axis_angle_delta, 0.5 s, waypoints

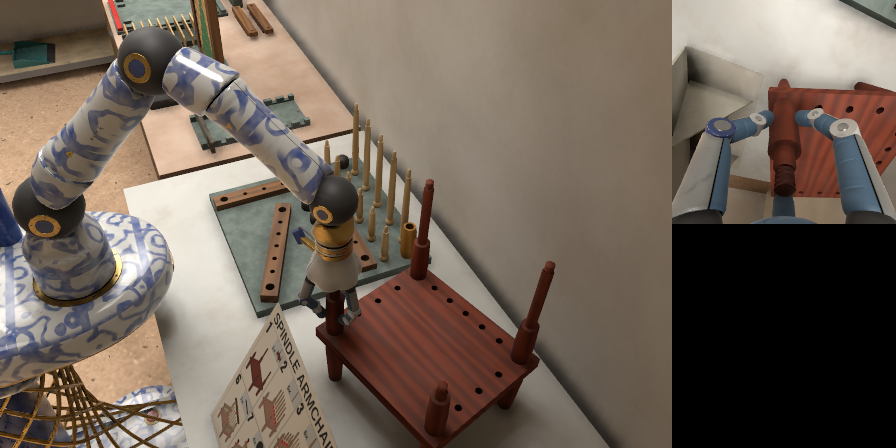R 471 -262 208, 0 0 -100, 98 -18 0, 27, tips 0 -21 146, 19 12 147, -19 11 147. Base. Camera 222 -918 1064, 26 68 -68, 93 -37 -1

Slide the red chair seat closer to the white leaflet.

position: -5.4 5.6 0.4; rotation: 0.01 0.22 -0.98 1.2; gripper: 1.2; thumb: 0.0 1.7 -0.8; index: -2.2 -1.4 -1.4; middle: 2.4 -1.2 -1.4
base: 0.0 0.0 0.0
